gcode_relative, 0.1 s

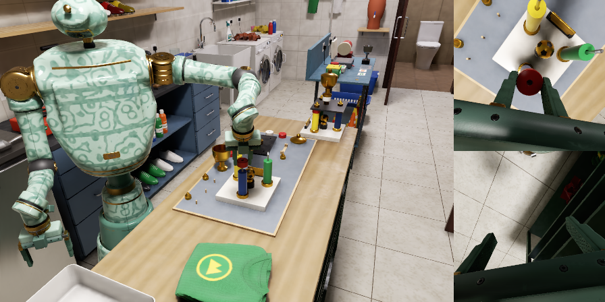R 374 -235 806, 0 0 -100, 0 100 0, 110. L 403 422 1039, -28 9 -95, 31 95 0, 37. Base. Camera 1296 78 1581, -84 27 -46, 32 95 -3

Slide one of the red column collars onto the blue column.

T2 G91 G1 X-0.3 Y-0.1 Z-0.7 A0.0 B0.0 C0.0 S25.1
